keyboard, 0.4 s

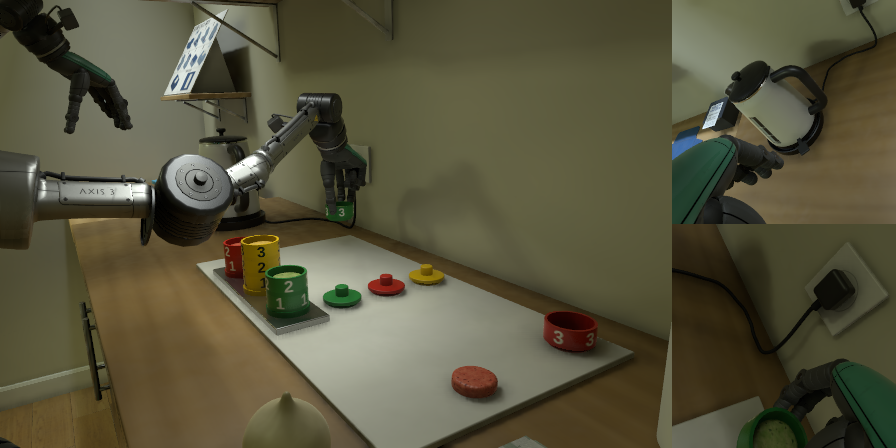R -1 211 1012, 1 100 -1, 38 1 92, 49, tips 15 15 124, 24 79 125, 5 79 125, -10 40 59, -21 40 54. L -445 33 966, 0 100 0, -51 0 -86, 96, tips 15 12 123, 21 -106 124, 4 -106 125, -13 -107 122, -28 -104 102. Base. Camera 305, -1 24 97, 100 4 0

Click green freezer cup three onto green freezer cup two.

R> a17 r34 s78 e3 x15 ring 0 1 -1 little -1 1 -2
